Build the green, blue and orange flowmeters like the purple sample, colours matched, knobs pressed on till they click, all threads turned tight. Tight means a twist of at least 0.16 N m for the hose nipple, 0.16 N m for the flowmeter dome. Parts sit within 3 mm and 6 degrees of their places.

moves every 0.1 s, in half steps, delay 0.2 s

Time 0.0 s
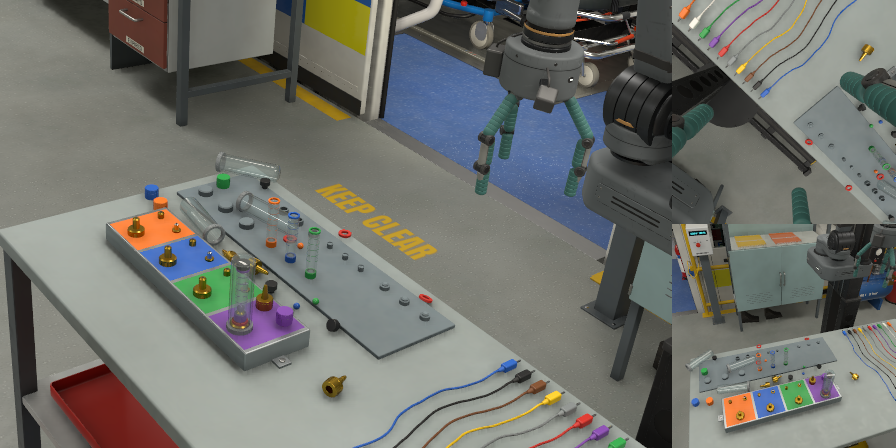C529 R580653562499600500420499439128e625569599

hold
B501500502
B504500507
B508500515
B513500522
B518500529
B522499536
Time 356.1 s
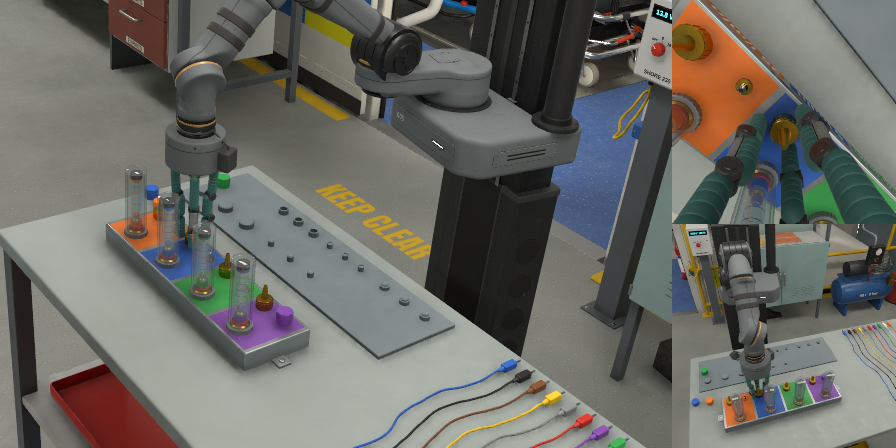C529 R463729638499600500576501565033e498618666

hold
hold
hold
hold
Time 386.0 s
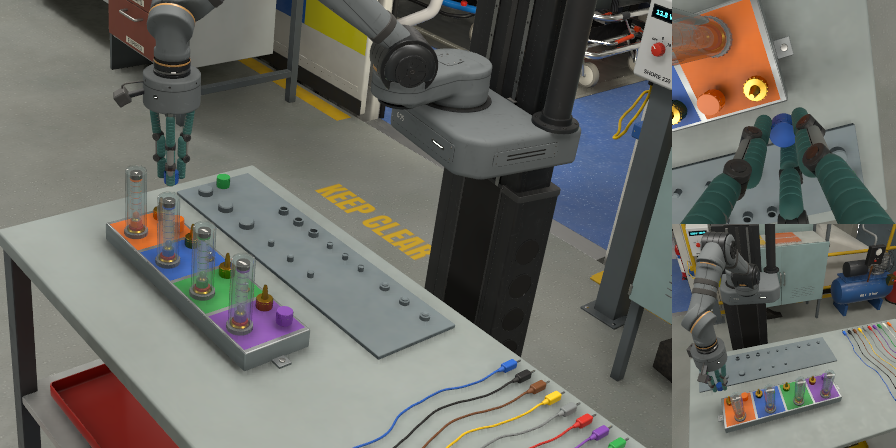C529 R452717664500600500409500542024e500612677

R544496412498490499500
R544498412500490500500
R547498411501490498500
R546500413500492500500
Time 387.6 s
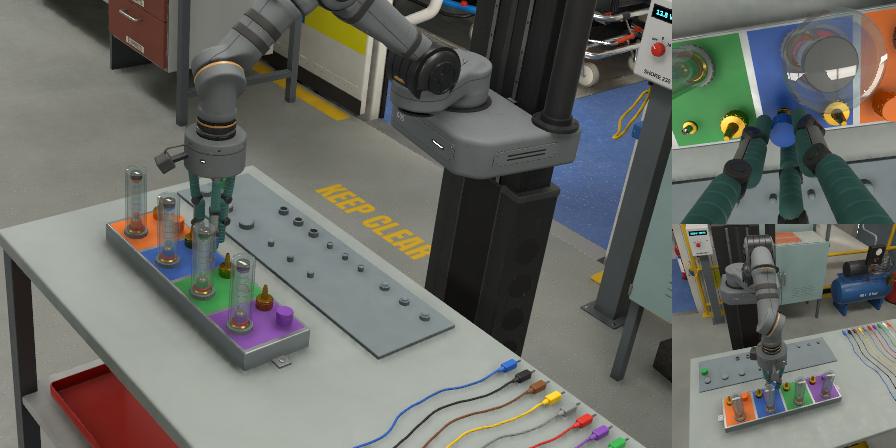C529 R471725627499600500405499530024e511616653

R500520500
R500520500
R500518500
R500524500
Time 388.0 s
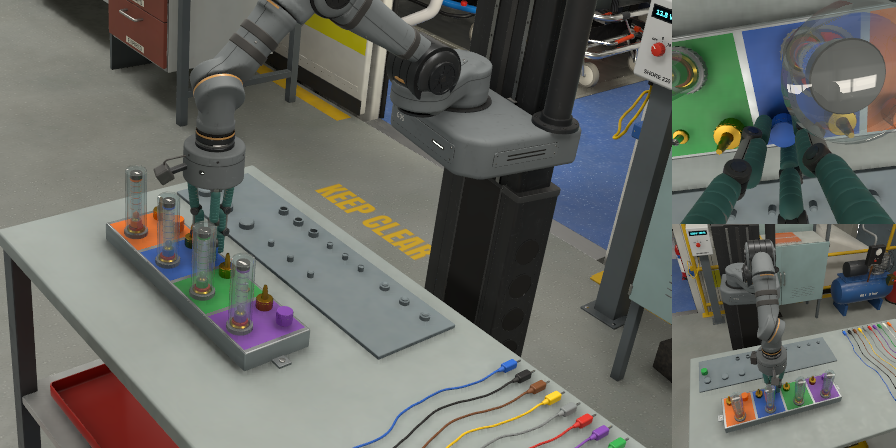C529 R471729627498600499405499530024e510618652

R500530500
R500536500
hold
R500532500
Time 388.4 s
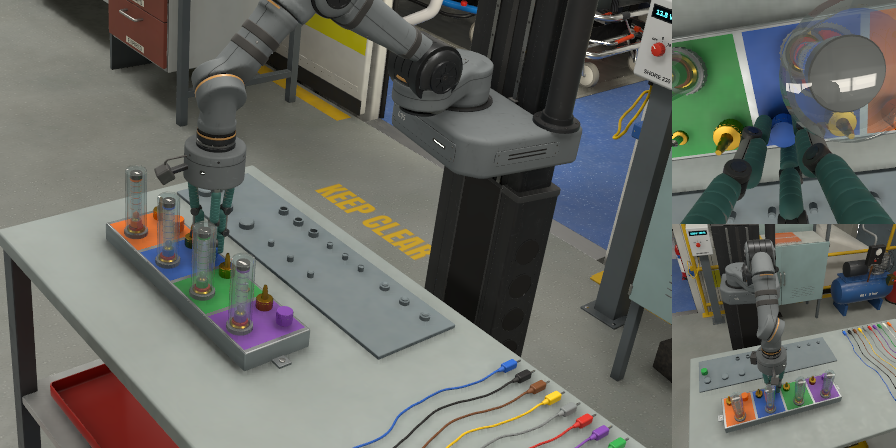C529 R471730627498600499405498530024e510619652

R500522500
R500512500
R500502500
R500492500
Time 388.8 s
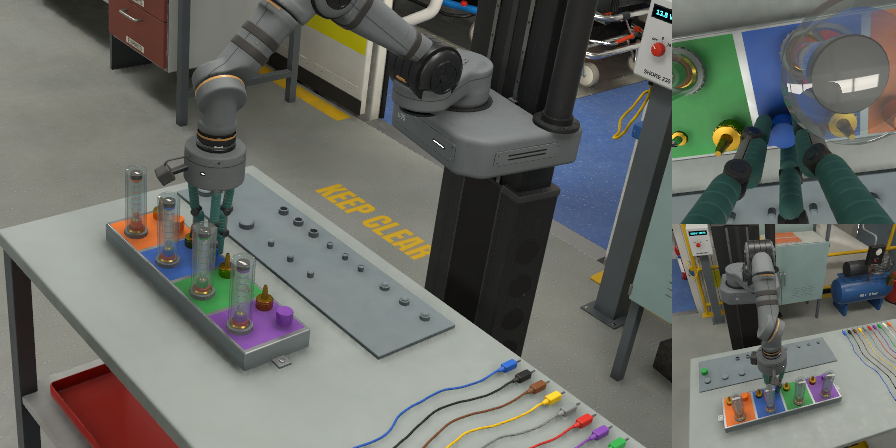C529 R471730627498600499405498530024e510619652

R500490500
hold
R500490500501500498500
hold
hold
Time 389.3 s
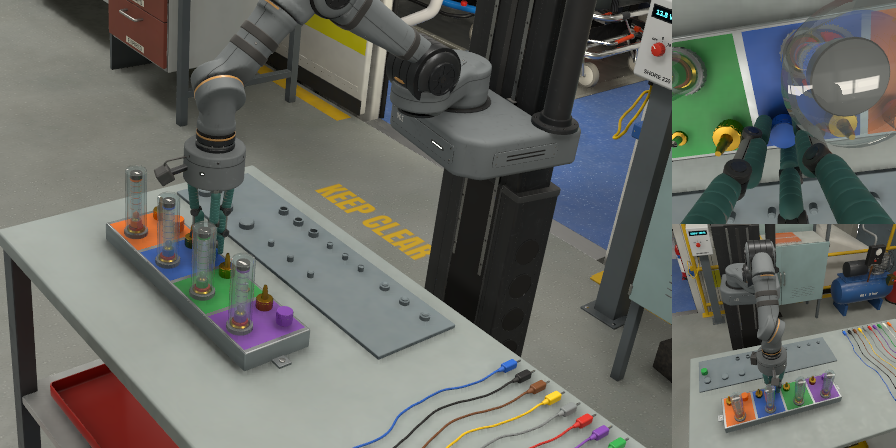C529 R471730627498600499405498530024e510618652

R500490500501500498510
hold
hold
hold
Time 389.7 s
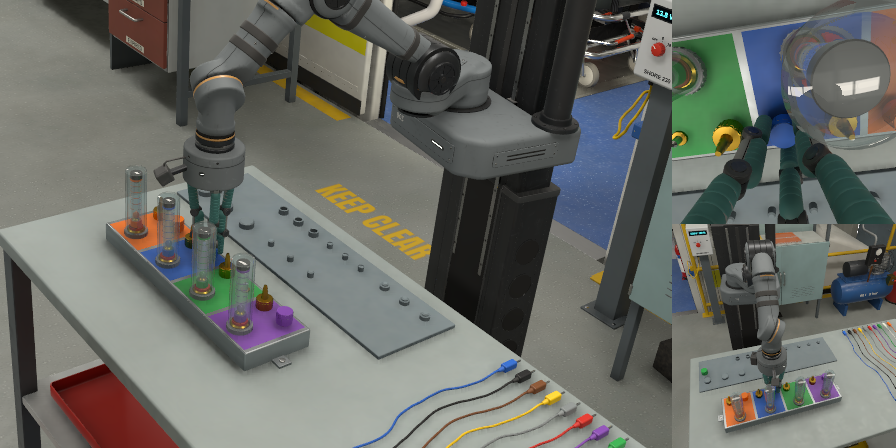C529 R471729626499600500405499530027e510618652

R502500501
R502484501
R501464503501500498506
R500452511501498498500
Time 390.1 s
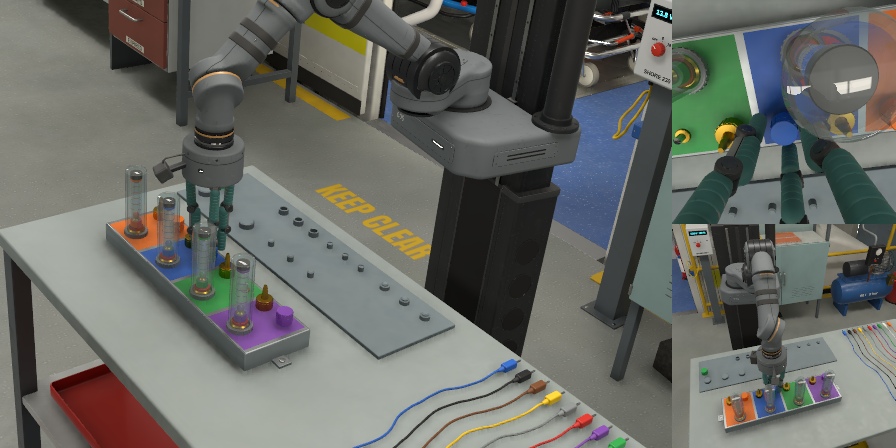C529 R471728626499600500405499530034e511617653

R500450522501496498500
R500468545501494498500
R500492568500494500500
R500508585500494500500
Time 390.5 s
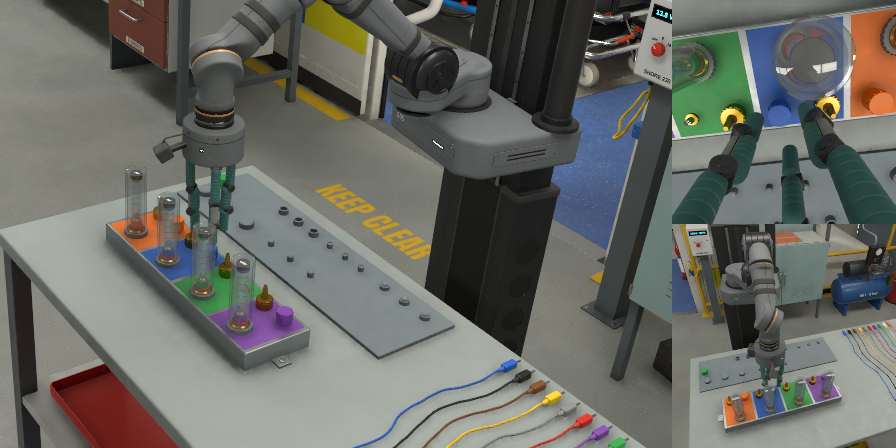C529 R471717630500600500404500528040e513611658

R501514594501492498500
R501516599501490498500
R499516598500490500500
R500518601500492500500
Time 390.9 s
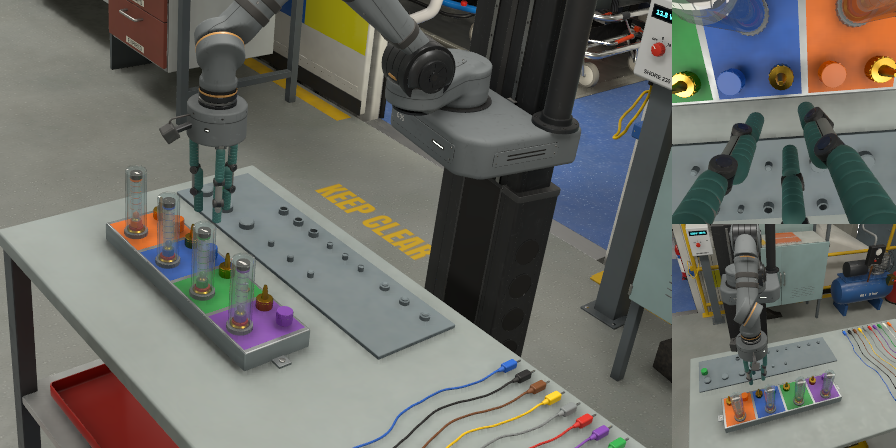C529 R471719649500600500403500522040e512607669

R501516599501492498500
R499516600501492498500
R499516598502492501500
R501516599502492501500
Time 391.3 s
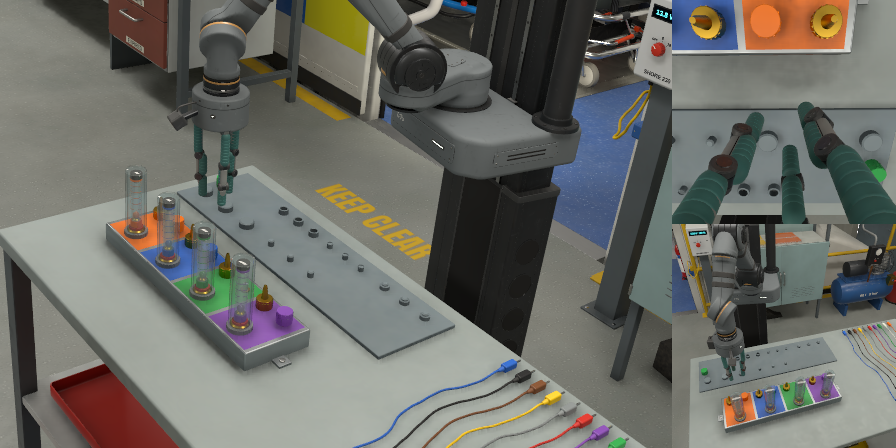C529 R470723672500600499401500516040e508605681

R502516597500490500500
R499518598500490500500
R500516592500492500500
R499512570
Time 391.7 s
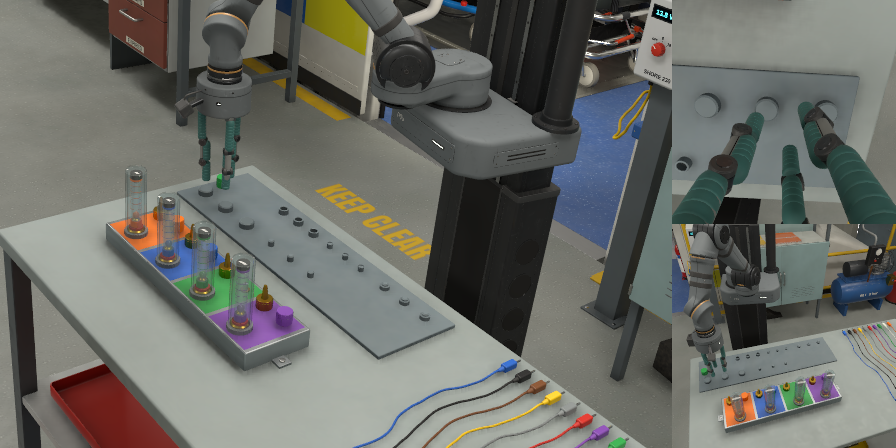C529 R470727694500600499400500508040e504605695

R499508547503496499500
R500504522
hold
hold
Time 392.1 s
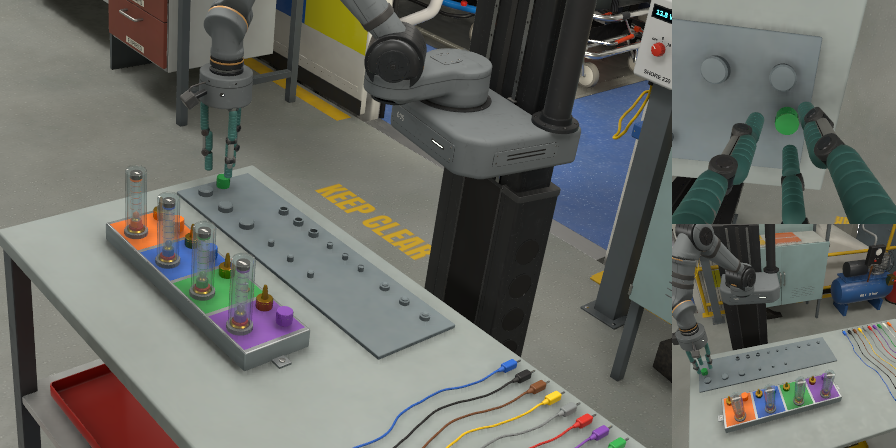C529 R470729708500600500400500504040e501606703

hold
hold
R500514500
R501530498
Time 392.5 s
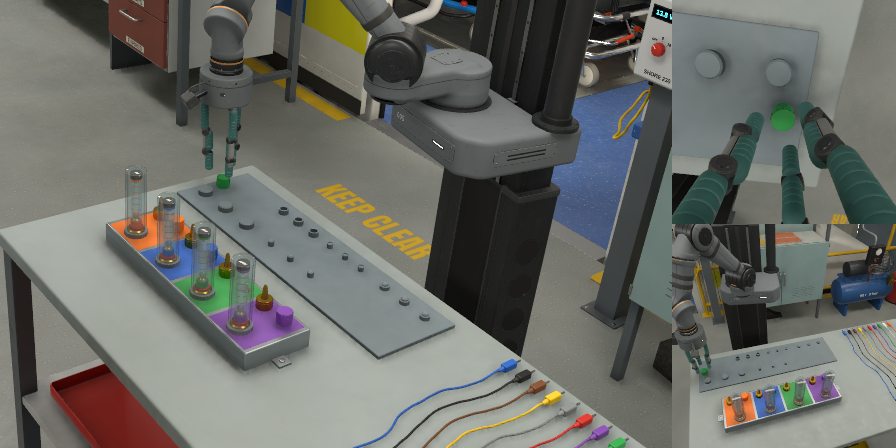C529 R470729708500600500400500504040e501606703

R501536498
R500532500
R502520501
R500508500
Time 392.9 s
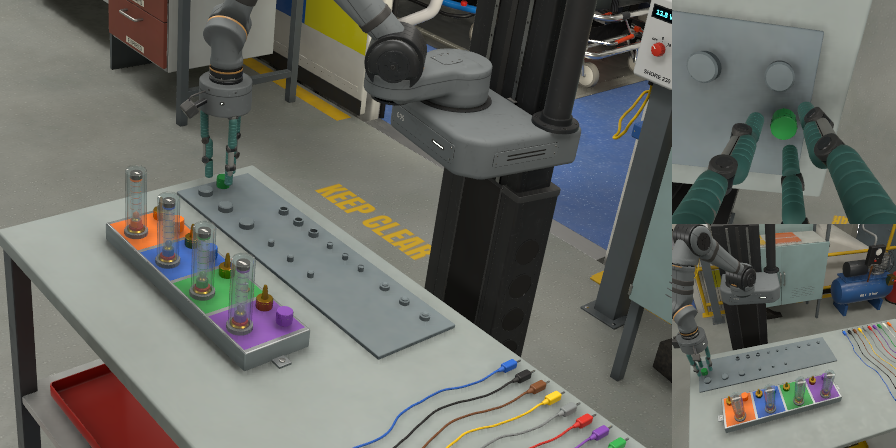C529 R470735707501600500400501504040e497610703

R500502500
hold
R500500500500500500478
hold
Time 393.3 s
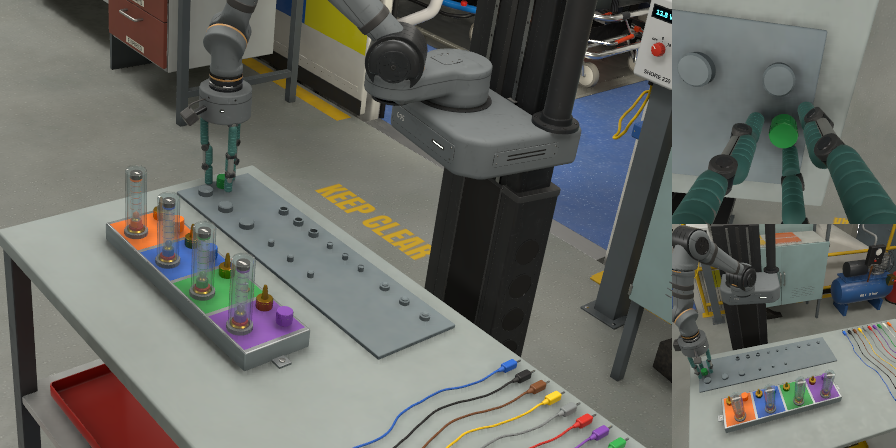C529 R470737707500600500400500504040e496611703

hold
hold
hold
hold
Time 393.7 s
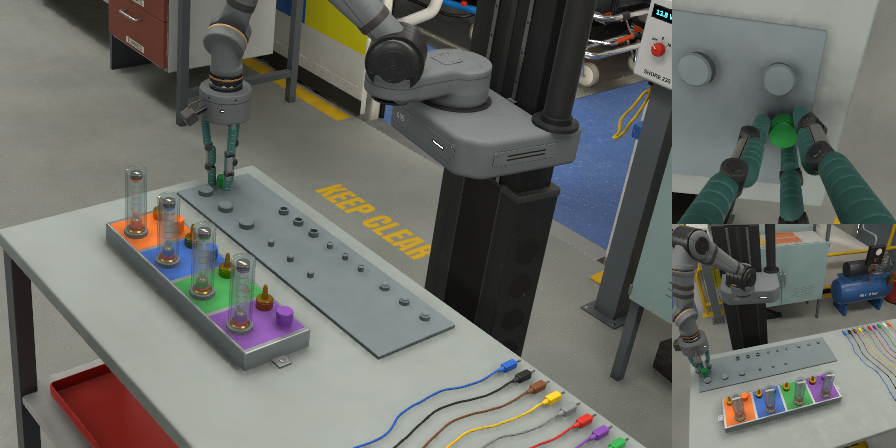C529 R470737707500600500400500504025e496611703

hold
R500500500500500500492
hold
hold
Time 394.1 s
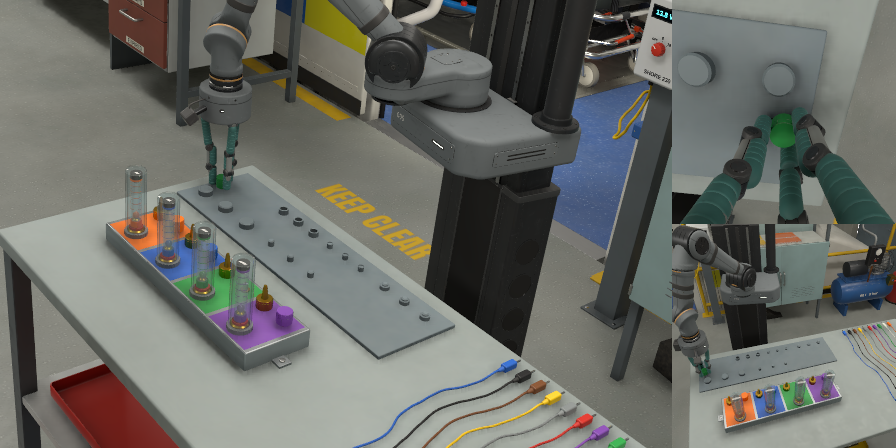C529 R470737707500600500400500504024e496611703

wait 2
R500482500
R502466494
R505466476
R509474454
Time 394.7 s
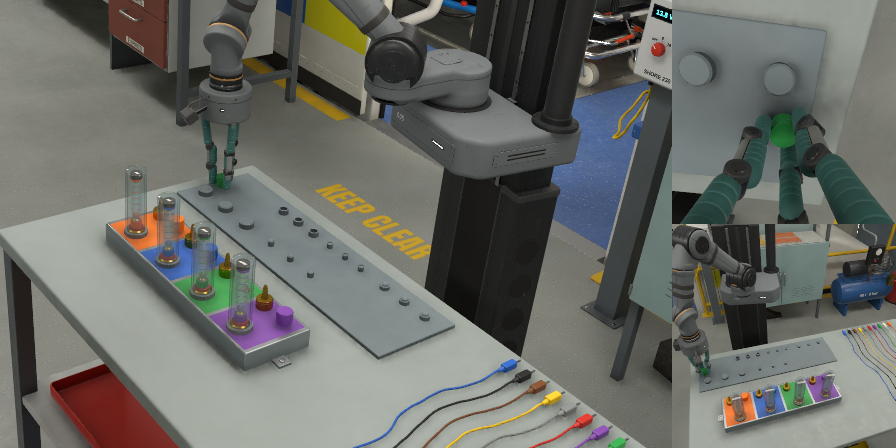C529 R470735707500600500400500505024e499609702

R512482428500500500500
R515484409
R517484399
R517486399
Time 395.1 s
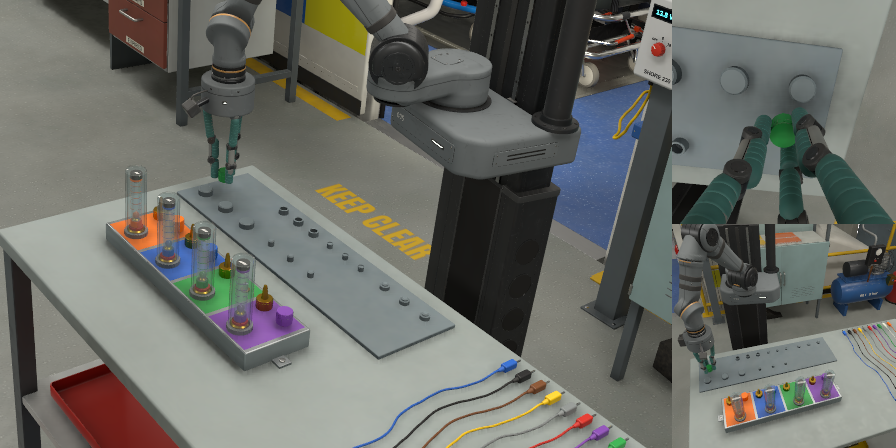C529 R472729695500600500400500505024e505605692

R516486401
R517486399
R517486399
R517486399
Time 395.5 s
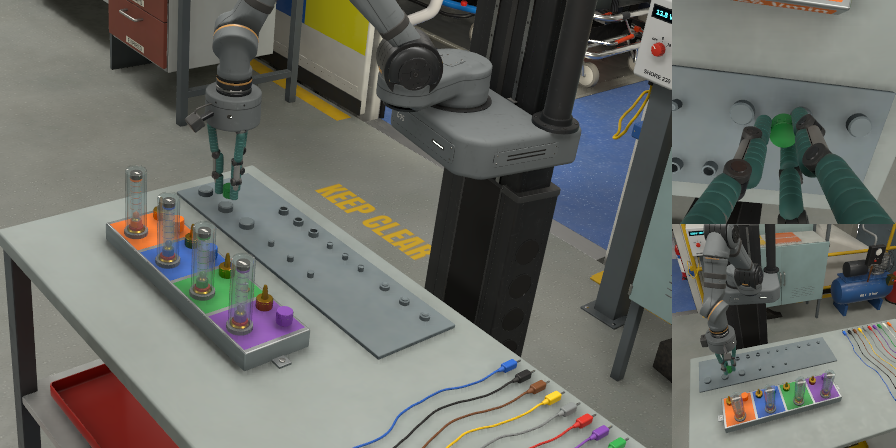C529 R476726673500600500400500505024e511604677

R517486399
R516486401
R514484401
R515484399
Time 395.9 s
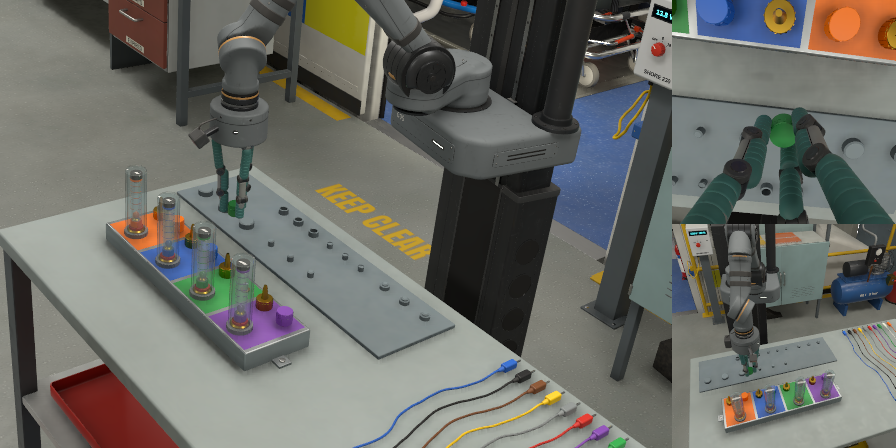C529 R480723650500600500400500505024e517605665

R517486399
R516486401
R516486401
R515488403
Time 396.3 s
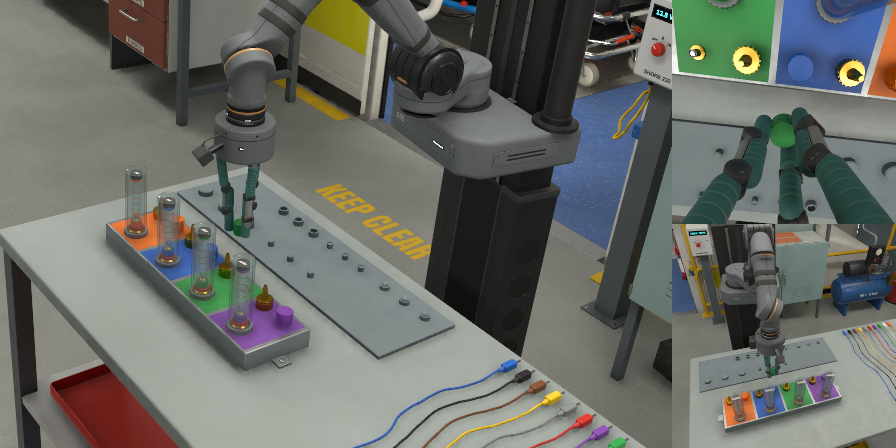C529 R484719628500600500400500505024e522609653

R514502418499500502500
R510516440
R505528465
R501532485497500503500
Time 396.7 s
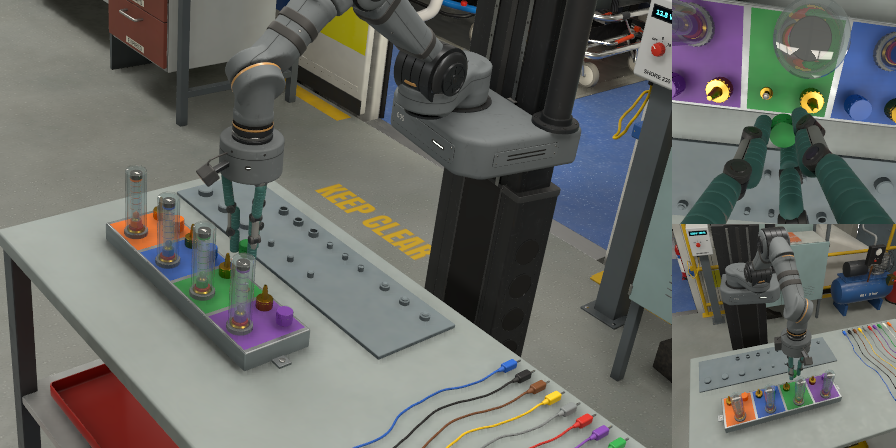C529 R488718608500600501400500505024e524615643

R500520496
hold
hold
hold
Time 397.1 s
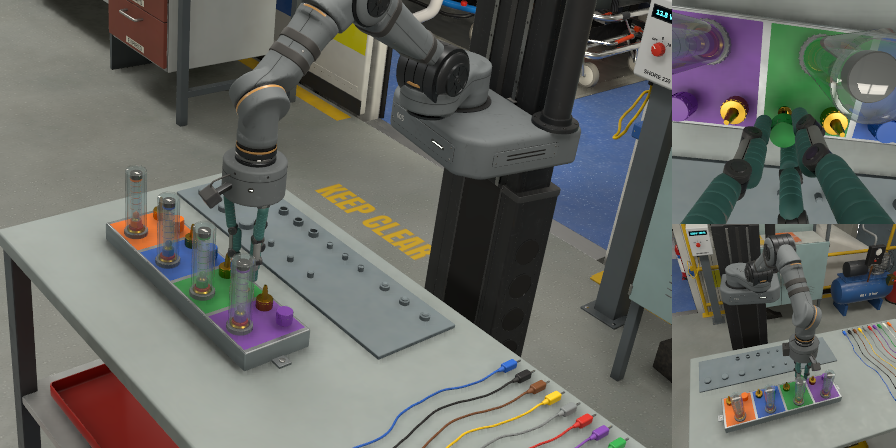C529 R489723605498600499400498505024e524617641

R498510499
R496520499501500498500
R496526499
R498526499
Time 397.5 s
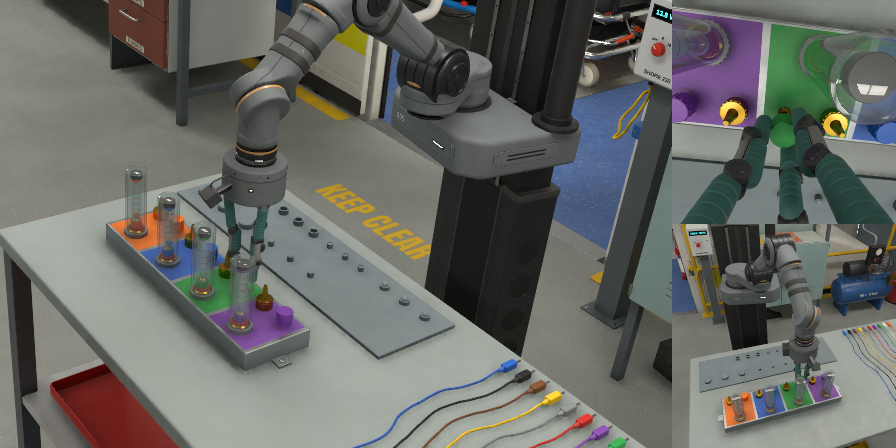C529 R488725605499600500400499505024e523618640

R500522500
R502518501
R500518500
R500524500
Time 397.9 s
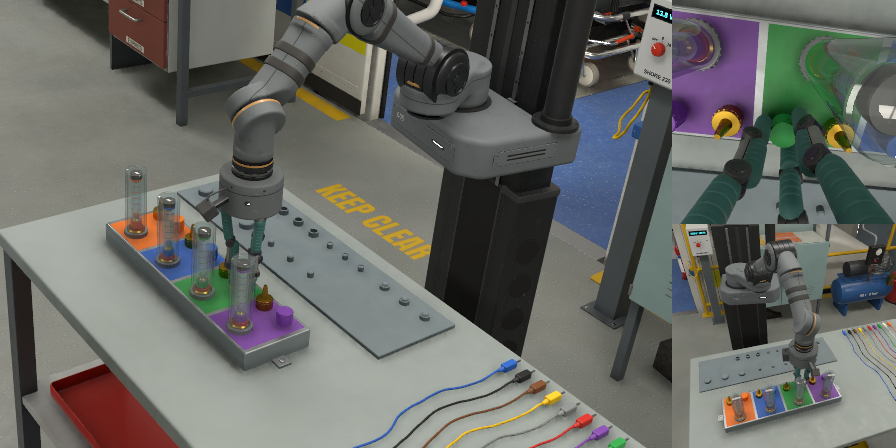C529 R488729605499600500400499505024e521621639

R500530500
R500534500
R500536500
R500534500
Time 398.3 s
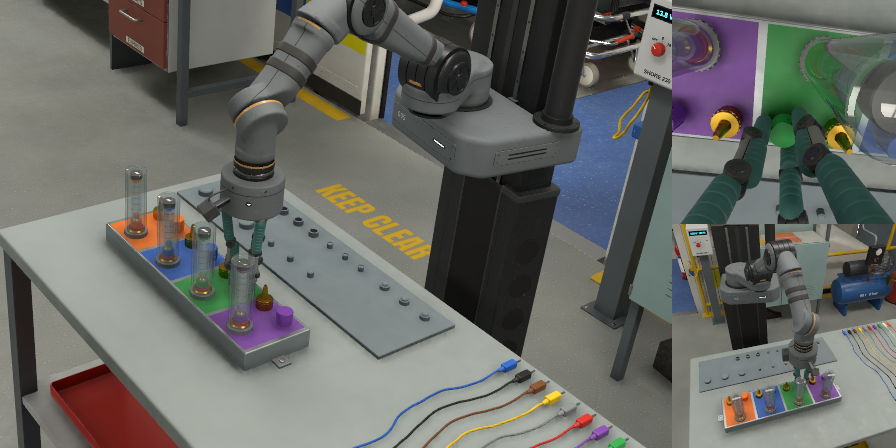C529 R488730605498600499400498505024e521621639

R500522500
R500510500
R500500500
R500492500
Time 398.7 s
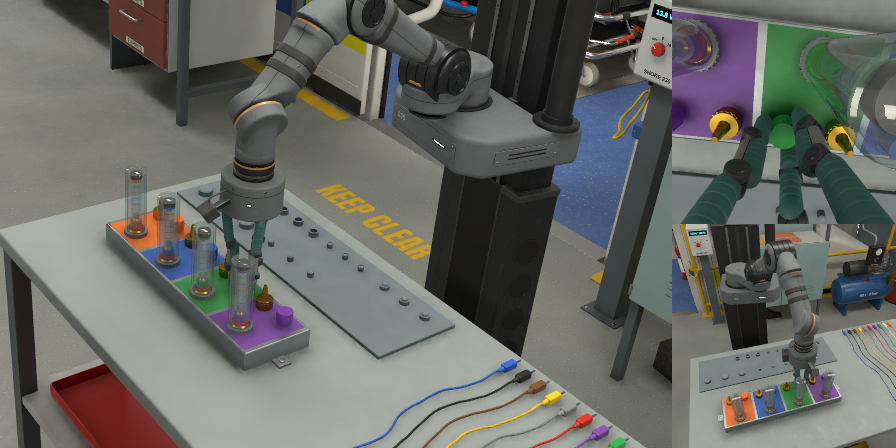C529 R488730605498600499400498505024e521621639

R500490500
hold
hold
R500490500500500500510
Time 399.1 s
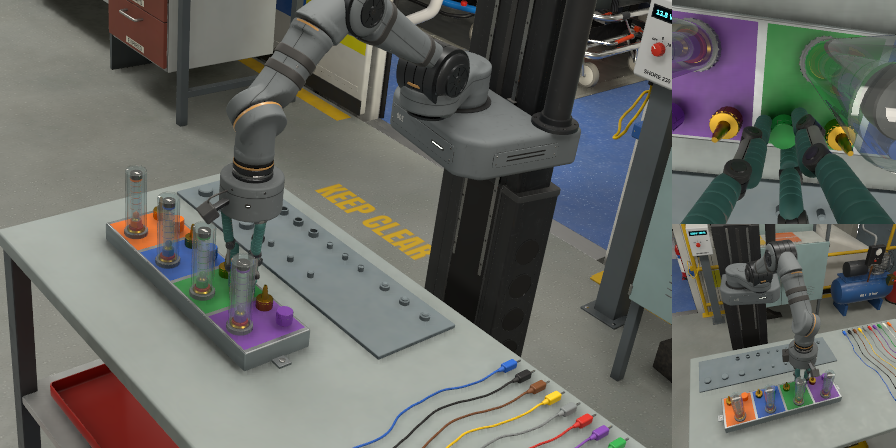C529 R488730605499600500400499505024e522621639

hold
hold
hold
R502494501
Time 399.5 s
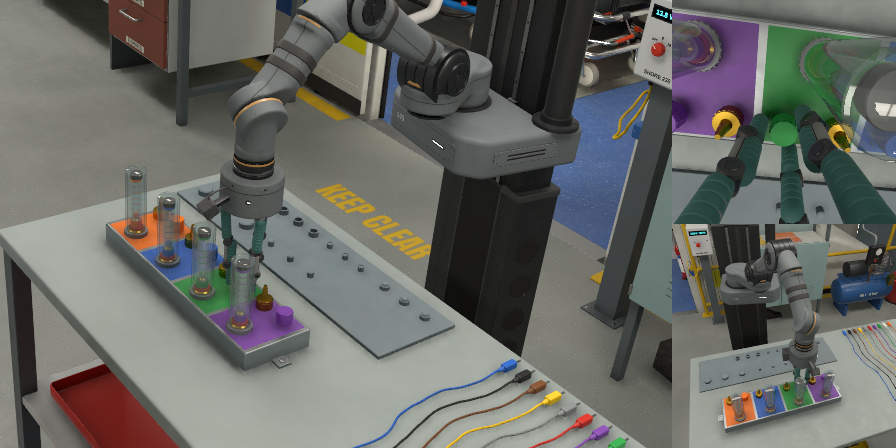C529 R488728605498600499400498505034e522620639

R502476501
R503452503
R505430504
R513418511501500498536
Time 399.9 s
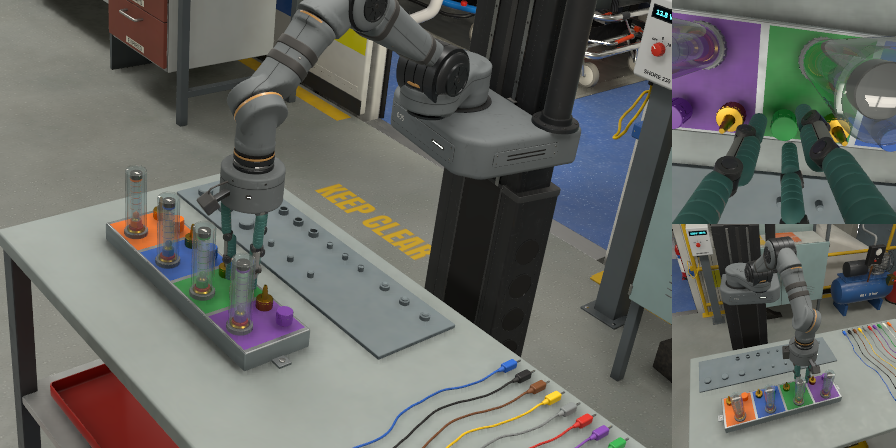C529 R488723605499600499400499505034e523617641

R526418521
R539422527
R544430531
R540444530
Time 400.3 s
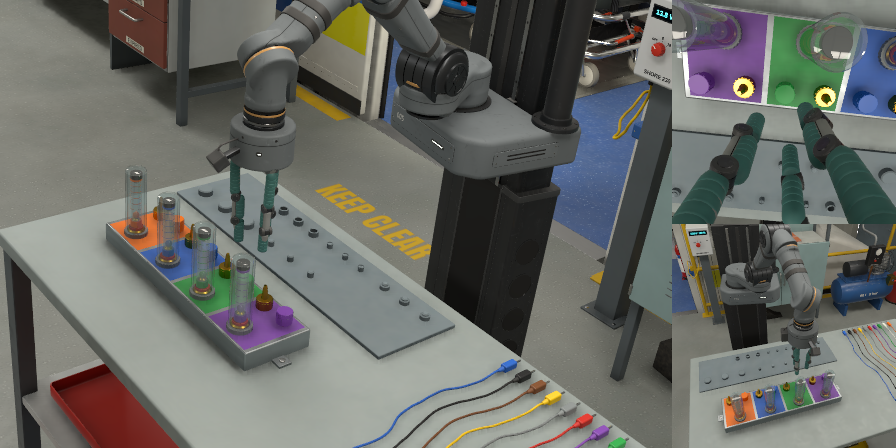C529 R493705609499600499400499505046e531606648

R528462523
R517478513
hold
R502500501
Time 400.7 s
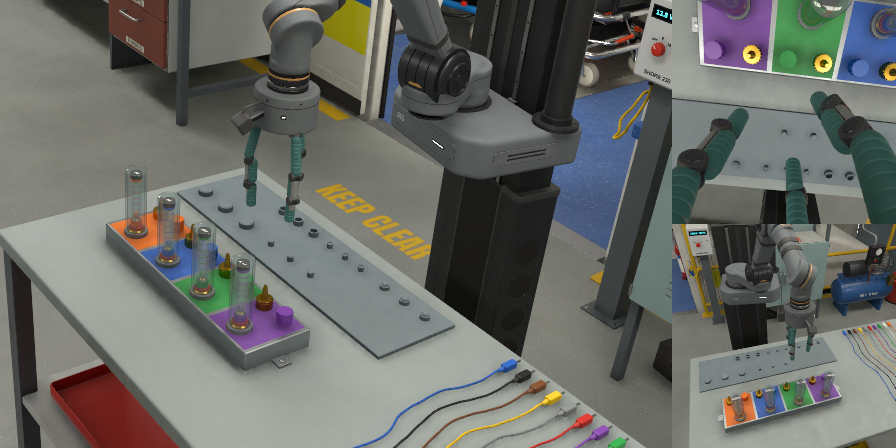C529 R500695614499600499400499505070e538600654

hold
R500500500500500500500
hold
hold
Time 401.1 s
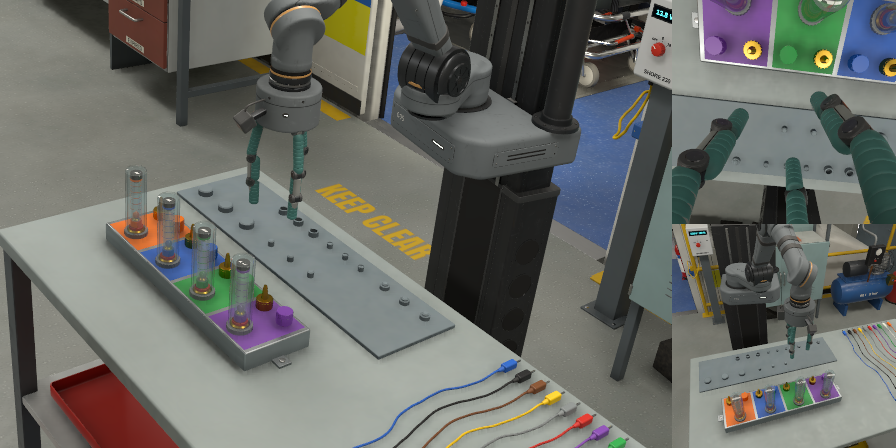C529 R500695614499600500400499505070e538600654

hold
hold
hold
hold
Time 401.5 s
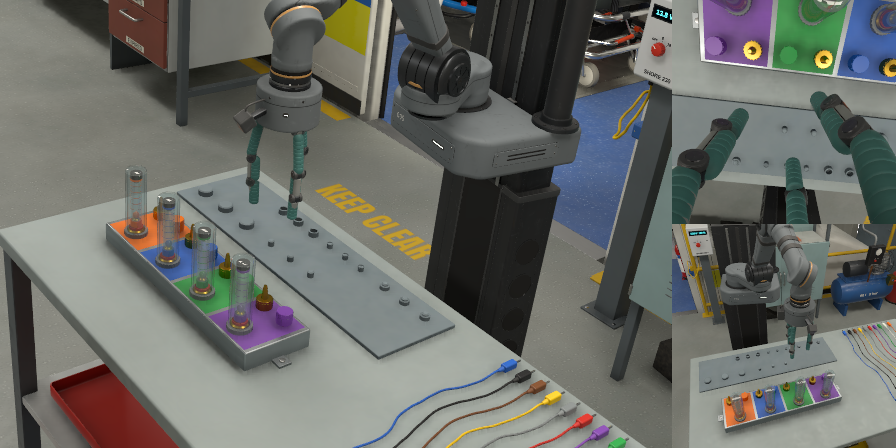C529 R500695614499600500400499505070e538600654

hold
hold
hold
hold
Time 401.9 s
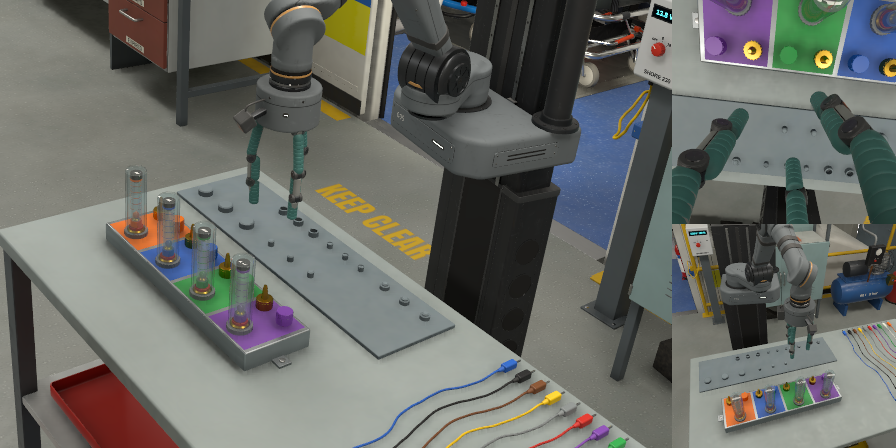C529 R500695614499600500400499505070e538600654

done
